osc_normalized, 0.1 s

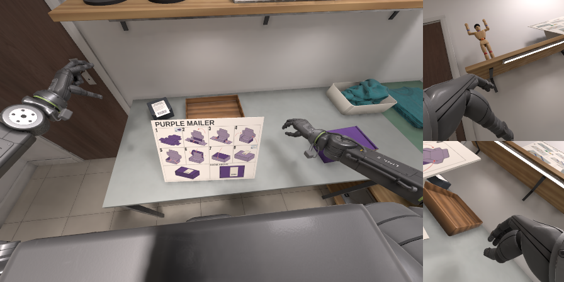R 469 -379 152, 47 17 -86, 81 29 50, 14, tips 13 26 105, 18 52 105, 3 53 105, -11 53 102, -23 55 92. L 580 342 371, 70 -46 -54, -62 -2 -79, 81, tips 12 10 103, 20 -87 105, 5 -90 105, -9 -33 60, -18 -32 55. Base. Head -6 57. Camera 121 -7 661, 54 -5 -84, -10 -100 0

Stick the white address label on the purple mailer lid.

[0.000, 0.000, 0.000, 0.000, 0.000, 0.000, 0.65, 0.000, 0.000, 0.000, 0.000, 0.000, 0.000, 0.000, 0.000, 0.000, 0.000, 0.000, 0.000, 0.000, 0.000, 0.000, 0.000, 0.000, 0.000, 0.000, 0.000, 0.000, -1.00, 0.000, 0.000, 0.000, 0.000, 0.000, 0.000, 0.000, 0.000, 0.000, 0.007, -0.001, -0.012, 0.000, 0.000, 0.000, 0.000, 0.000, 0.000, 0.000, 0.000]
